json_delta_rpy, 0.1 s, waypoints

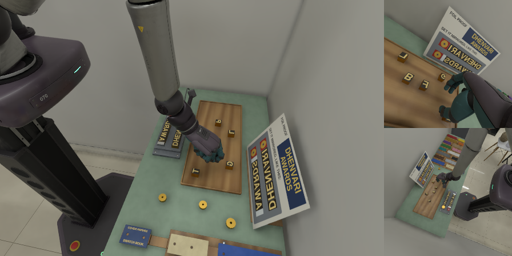R 515 88 69, -1 0 -100, 99 -13 -1, 37, tips 15 21 124, 24 73 125, 7 72 125, -10 41 65, -21 39 59. Base. Camera 546 -294 610, -14 67 -73, 98 22 1

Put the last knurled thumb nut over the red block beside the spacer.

{"arm": {"position": {"x": 59.8, "y": -98.9, "z": -8.7}, "rotation": {"roll": 0.2, "pitch": -0.2, "yaw": 1.4}, "grip": 0.34, "thumb": {"thumb_x": 0.0, "thumb_y": 3.0, "thumb_z": 0.0}, "index": {"index_x": 0.0, "index_y": -1.0, "index_z": 0.0}, "middle": {"middle_x": 0.0, "middle_y": -1.0, "middle_z": 0.0}, "ring": {"ring_x": -0.1, "ring_y": 0.0, "ring_z": -0.1}, "little": {"little_x": 0.5, "little_y": 0.0, "little_z": -0.3}}, "base": {"forward": -0.1, "left": -0.2, "turn_left": 0.0}}
